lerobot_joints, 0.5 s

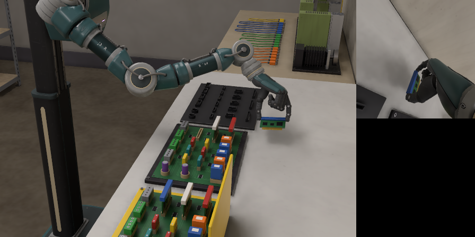R joints 50 6 -35 64 -4 -75 24, 734 -101 69, 7 -33 -94, 100 -2 8, 48, tips 15 4 124, 15 89 125, 7 44 65, -9 41 58, -21 40 52. Torso joints 770. Base. Camera 791 -1431 697, -24 87 -44, 96 26 0
{"j1.pos": 50.3, "j2.pos": 6.4, "j3.pos": -35.3, "j4.pos": 64.3, "j5.pos": -4.1, "j6.pos": -75.4, "j7.pos": 24.4, "grip.pos": 50, "thumb_x.pos": 14.7, "thumb_y.pos": 3.7, "thumb_z.pos": 124.5, "index_x.pos": 15.3, "index_y.pos": 89.4, "index_z.pos": 125.4, "middle_x.pos": 6.6, "middle_y.pos": 43.7, "middle_z.pos": 65.0, "ring_x.pos": -9.4, "ring_y.pos": 40.6, "ring_z.pos": 57.7, "little_x.pos": -21.3, "little_y.pos": 40.4, "little_z.pos": 52.4, "t1.pos": 769.7, "forward.pos": 0.0, "left.pos": 0.0, "turn_left.pos": 0.0}

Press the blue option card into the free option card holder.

{"j1.pos": 44.7, "j2.pos": 6.5, "j3.pos": -33.2, "j4.pos": 77.1, "j5.pos": -11.4, "j6.pos": -79.8, "j7.pos": 44.9, "grip.pos": 34, "thumb_x.pos": 14.9, "thumb_y.pos": 18.9, "thumb_z.pos": 124.6, "index_x.pos": 16.1, "index_y.pos": 74.8, "index_z.pos": 125.2, "middle_x.pos": 6.6, "middle_y.pos": 44.8, "middle_z.pos": 62.8, "ring_x.pos": -10.4, "ring_y.pos": 41.5, "ring_z.pos": 56.9, "little_x.pos": -21.4, "little_y.pos": 41.7, "little_z.pos": 50.7, "t1.pos": 770.3, "forward.pos": 0.0, "left.pos": 0.0, "turn_left.pos": 0.0}
